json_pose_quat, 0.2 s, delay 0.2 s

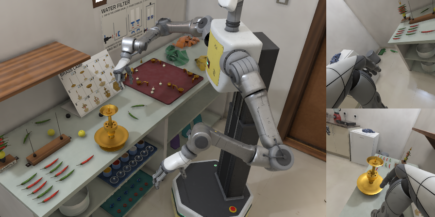R 556 -170 264, -22 28 -93, 79 62 0, 38, tips 12 13 134, 17 87 136, 7 47 80, -11 43 71. L 421 500 224, 0 0 -100, -99 -17 0, 104, tips 9 10 133, 25 -112 135, 7 -113 135, -11 -113 131. Base. Camera 601 1301 1189, -14 -79 -60, -99 16 2
{"right": {"position": [0.556, -0.170, 0.264], "rotation": [0.162, -0.430, -0.885, -0.081], "gripper": 0.038, "thumb": [0.012, 0.013, 0.134], "index": [0.017, 0.087, 0.136], "middle": [0.007, 0.047, 0.080], "ring": [-0.011, 0.043, 0.071]}, "left": {"position": [0.421, 0.500, 0.224], "rotation": [0.000, 0.765, -0.644, 0.000], "gripper": 0.104, "thumb": [0.009, 0.010, 0.133], "index": [0.025, -0.112, 0.135], "middle": [0.007, -0.113, 0.135], "ring": [-0.011, -0.113, 0.131]}, "base": [0.000, 0.000, 0.000]}

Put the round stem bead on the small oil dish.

{"right": {"position": [0.480, -0.254, 0.241], "rotation": [0.177, -0.343, -0.920, -0.062], "gripper": 0.034, "thumb": [0.013, 0.016, 0.134], "index": [0.017, 0.085, 0.136], "middle": [0.007, 0.048, 0.080]}}
